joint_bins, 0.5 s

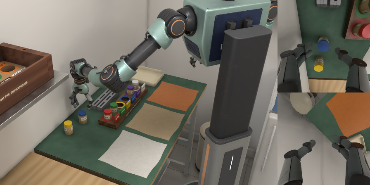R joints 0 -4 109 -2 -90 -97, 486 -208 165, 33 4 -94, -11 99 0, 44, tips 0 -31 146, 12 30 146, -12 30 147. L joints -1 48 77 49 -80 31, 396 552 105, 0 0 -100, -75 -66 0, 59, tips 0 39 145, 12 -37 146, -12 -38 147. Torso joints 901. Base. Camera -1022 882 1106, 77 -35 -54, -41 -91 2

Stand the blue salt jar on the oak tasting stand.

128 128 128 128 128 128 89 128 128 128 128 128 128 128 128 128 127 129 127 130 129 127 120 128 128 128 128 128 128 128 128 128 128 128 128 128
